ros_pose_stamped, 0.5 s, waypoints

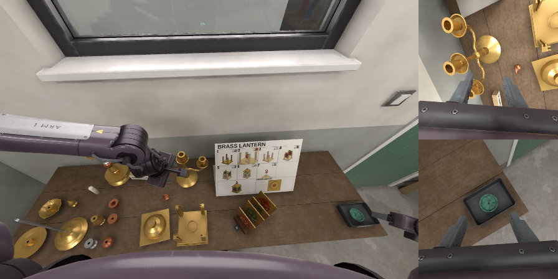R 286 -692 963, 43 -16 -89, -36 -93 0, 72. L 411 158 1072, 36 -7 -93, -89 29 -37, 50. Base. Camera 131 -1 1609, 64 2 -76, 2 -100 0
right_pose: {position: {x: 0.2861, y: -0.6920, z: 0.9630}, orientation: {x: 0.956, y: -0.176, z: 0.233, w: 0.042}}
right_gripper: {position: 0.0718}
left_pose: {position: {x: 0.4110, y: 0.1576, z: 1.0717}, orientation: {x: -0.580, y: 0.792, z: -0.137, w: 0.127}}
left_gripper: {position: 0.0502}
base: {forward: 0.0000, left: 0.0000, turn_left: 0.000}

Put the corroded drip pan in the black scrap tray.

finished: true
